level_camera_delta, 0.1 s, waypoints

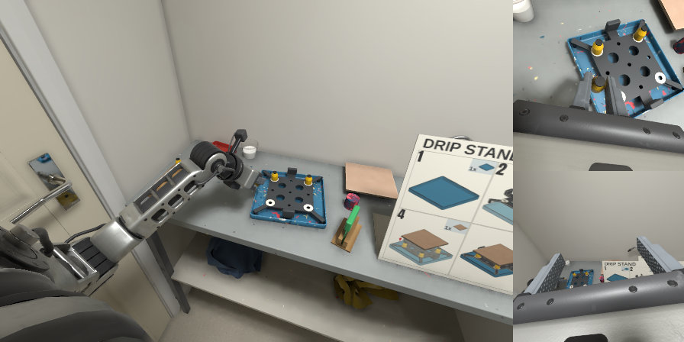R 344 -85 115, 6 19 98, 100 0 -6, 110. L 3 415 498, 50 69 52, 72 0 -69, 21. Base. Head 33 38. Camera 500, 0 61 79, 100 0 0

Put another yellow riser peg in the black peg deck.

R500500501 L576497470499521500480 B500500500 E499499
